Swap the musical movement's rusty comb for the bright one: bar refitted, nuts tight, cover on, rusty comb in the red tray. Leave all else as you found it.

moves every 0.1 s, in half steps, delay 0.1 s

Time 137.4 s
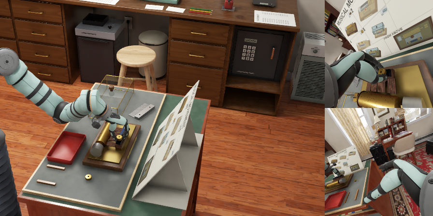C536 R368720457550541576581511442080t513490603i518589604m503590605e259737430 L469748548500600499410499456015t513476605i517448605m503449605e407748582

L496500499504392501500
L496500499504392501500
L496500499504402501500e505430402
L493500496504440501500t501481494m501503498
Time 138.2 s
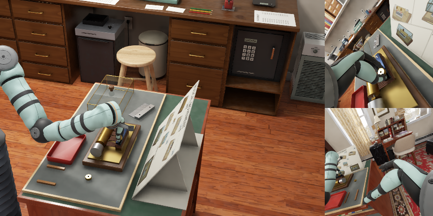C536 R368720457550541576581511442080t513490603i518589604m503590605e259737430 L469749548500600500488500401015t513475605i517447605m504447605e399736537

Lt500495499i500503499m500501500
L497500498500512500500t500501500i499500500m500499500
L497498498500550500500t500502500i499499500e502538544
L497496498500588500500t500502500i500499500m500498500
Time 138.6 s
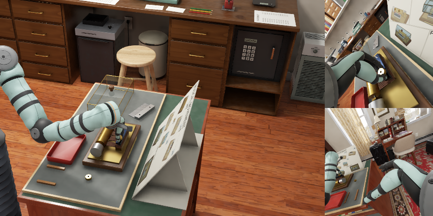C536 R368720457550541576581511442080t513490603i518589604m503590605e259737430 L469748548500600500479500402018t513476605i517445606m504446605e398737538

L496496499500604500500t500503500i500498500m500498500
L496498499500606500500t500505500i500496500m500496500
L497500498500608500500t500503500e518542623
L497500498499608502500m500497500
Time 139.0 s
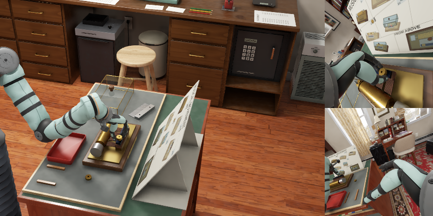C536 R368720457550541576581511442080t513490603i518589604m503590605e259737430 L469748548500600501416501446025t513480605i517442606m504443605e396750554

L497500498499606502500e522512625
L496500499499606502500e528496634
L494500501498608503500
L496498502496608502500
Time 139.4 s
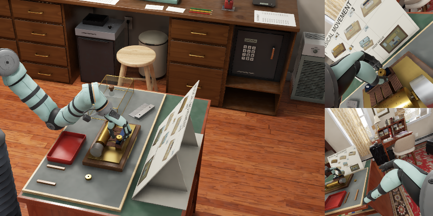C536 R368720457550541576581511442080t513490603i518589604m503590605e259737430 L469748547500600502401500515027t513481605i517441606m504441605e400754578

L497496501496606502500i501500500
L498498499498606503500e530466544
L499498502498608503500
L499496502496606502500e544454513
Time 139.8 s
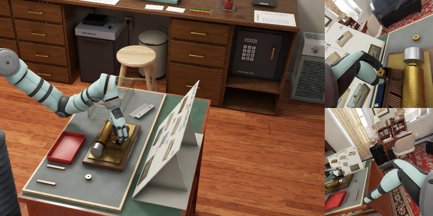C536 R368720457550541576581511442080t513490603i518589604m503590605e259737430 L468748547500600502452498588028t513481605i518441606m504441605e406748592

L499498502496606502500
L498500499497608501500
L499500497498608499500e559408513
L500500500500598500500e554400512
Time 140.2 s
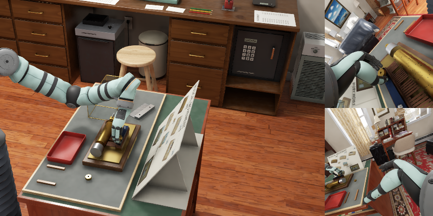C536 R368720457550541576581511442080t513490603i518589604m503590605e259737430 L468749547500600500533500594028t513481605i518441606m504441605e417736594

L499498504499558502500
hold
hold
L496498499501500498500
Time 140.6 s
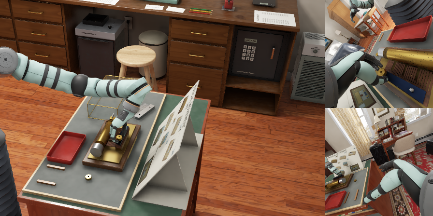C536 R368720457550541576581511442080t513490603i518589604m503590605e259737430 L469749548499600500564501576028t513481605i518441606m504441605e424723594

hold
L496500499t500496500i500504500m500503500
L496500499500498500500t500494500i500507500m500505500
hold
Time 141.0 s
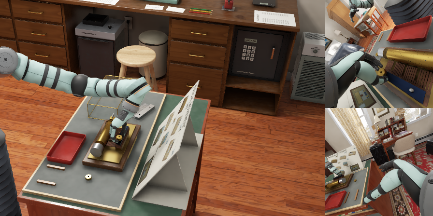C536 R368720457550541576581511442080t513490603i518589604m503590605e259737430 L469749548500600500564500576025t513480605i518442606m504442605e424723595

L496500499500498500500t500497500i500507500m500505500
Lt500500499i500507499m500505500
L496500499500498500500i500502499m500505500
L497500501500490500500t500498499i499503499m500501500
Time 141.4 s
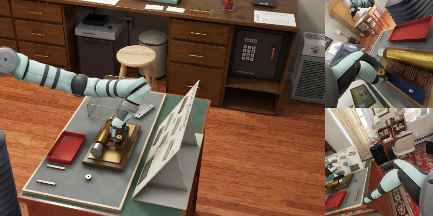C536 R368720457550541576581511442080t513490603i518589604m503590605e259737430 L468749548499600500564500577018t513478605i518448606m504448605e424723595

L497500501501452498500t500490498i499506498m500501499
L496500499501414498500t501485497i499511497m500502498
L496500499500396500500t502482495i499513496m500504498
L498500499500394500500t503482495m500505498e451552544
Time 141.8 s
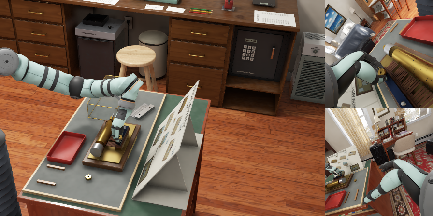C536 R368720457550541576581511442080t513490603i518589604m503590605e259737430 L468749548500600501533499594016t512477604i518449606m503448605e419729600

L498500499501394498500
L497500498501394498500i499513495e459538528
L497500498500394500500
L498500499500394500500e478522504
